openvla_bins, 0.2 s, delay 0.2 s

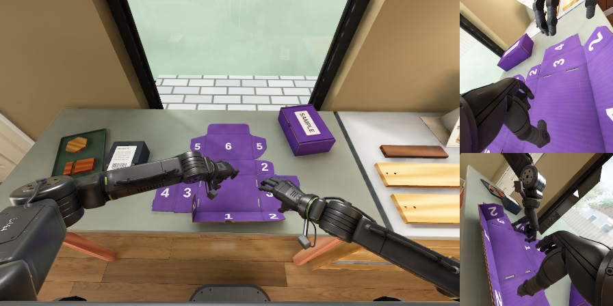R 124 137 591, -25 33 91, -63 -77 10, 74, tips 12 -4 105, 17 83 105, 3 83 105, -10 84 102, -23 83 88. L -14 105 686, 0 61 79, -79 49 -37, 29, tips 13 -11 90, 13 -67 91, 6 -37 62, -8 -33 55, -18 -33 50. Base. Head 0 52. Camera 1519, 0 -61 -79

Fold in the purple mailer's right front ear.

128 135 129 128 128 128 234 128 128 128 128 128 128 128 128 128 128 128 128 128 128 128 128 128 128 128 128 128 92 128 128 128 128 128 128 128 128 128 128 128 128 128 128 128 128 128 128 128 128
